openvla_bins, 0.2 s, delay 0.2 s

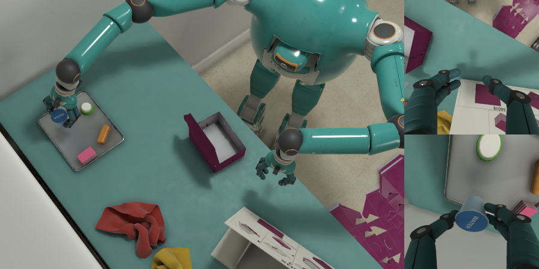R -467 -58 1692, -32 54 78, 85 52 -1, 45, tips 0 -31 145, 12 30 147, -12 31 147. L 219 134 1590, -9 49 87, 88 45 -17, 40, tips 0 29 145, 12 -28 147, -12 -28 146. Base. Camera 1624, 4 -42 -91

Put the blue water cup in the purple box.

134 126 128 128 128 127 61 128 128 128 128 128 128 128 128 128 128 128 128 128 128 128 80 128 128 128 128 128 128 128 128 128 128 128 128
